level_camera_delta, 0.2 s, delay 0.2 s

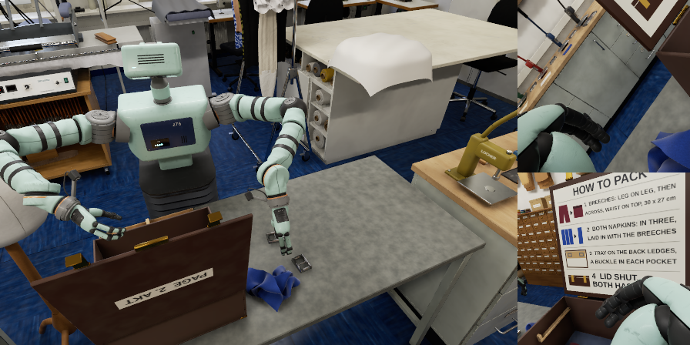R -380 634 614, 74 57 36, 44 0 -90, 41, tips 12 13 104, 18 66 106, 3 67 105. L 53 752 643, 5 100 -1, -27 2 96, 51, tips 12 -7 104, 17 -71 106, 3 -71 105. Base. Camera 935, -1 61 80, 100 2 0

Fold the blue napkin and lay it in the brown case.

R500500500500500500501t500501500i500500500m500500500 L493517493499527488501t500500500i500500500m500500500
